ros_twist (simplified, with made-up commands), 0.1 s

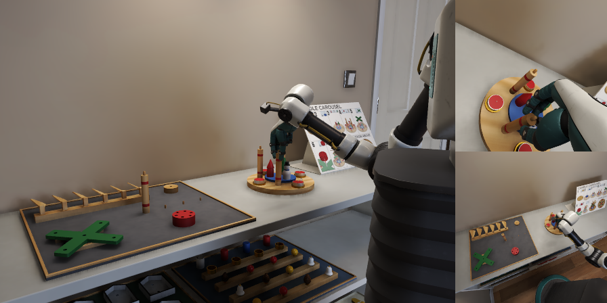R 477 -397 947, 0 -1 -100, 64 -76 1, 16, tips 15 30 124, 24 61 126, 6 62 125, -10 42 56, -22 42 51. Base. Camera 127 765 1205, 41 -89 -20, -91 -42 0

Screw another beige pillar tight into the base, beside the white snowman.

twist: {linear: {x: -0.003, y: 0.000, z: 0.003}, angular: {x: -0.03, y: 0.05, z: 1.92}}
gripper: {position: 0.019}
thumb: {thumb_x: 0.000, thumb_y: 0.000, thumb_z: 0.000}
index: {index_x: 0.000, index_y: 0.000, index_z: 0.000}
middle: {middle_x: 0.000, middle_y: 0.000, middle_z: 0.000}
ring: {ring_x: 0.000, ring_y: 0.000, ring_z: 0.000}
little: {little_x: 0.000, little_y: 0.000, little_z: 0.000}
cmd_vel: {linear: {x: 0.000, y: 0.000}, angular: {z: 0.00}}
